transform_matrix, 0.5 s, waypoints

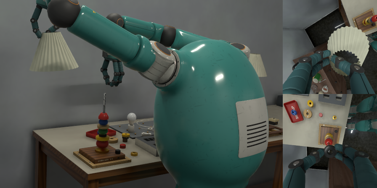R 363 127 318, 0 0 -100, -100 1 0, 23, tips 0 -21 145, 12 19 147, -12 19 146. L 391 424 502, 13 17 -98, -61 -76 -22, 0, tips 0 9 145, 12 -6 146, -12 -6 146. Base. Camera -885 1181 601, 70 -69 -19, -69 -72 7
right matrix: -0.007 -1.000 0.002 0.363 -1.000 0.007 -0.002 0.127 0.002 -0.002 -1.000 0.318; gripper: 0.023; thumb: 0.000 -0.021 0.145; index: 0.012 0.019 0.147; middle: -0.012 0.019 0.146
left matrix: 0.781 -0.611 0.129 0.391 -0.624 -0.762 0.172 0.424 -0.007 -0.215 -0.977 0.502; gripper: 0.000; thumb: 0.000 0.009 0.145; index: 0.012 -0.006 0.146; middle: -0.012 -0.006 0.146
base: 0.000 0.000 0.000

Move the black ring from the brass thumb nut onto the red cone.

right matrix: -0.007 -1.000 0.005 0.370 -1.000 0.007 0.006 0.149 -0.006 -0.005 -1.000 0.292; gripper: 0.008; thumb: 0.000 -0.014 0.143; index: 0.012 0.012 0.145; middle: -0.012 0.013 0.144
left matrix: 0.781 -0.611 0.130 0.391 -0.625 -0.762 0.171 0.423 -0.006 -0.215 -0.977 0.502; thumb: 0.000 0.002 0.142; index: 0.012 0.001 0.144; middle: -0.012 -0.002 0.144
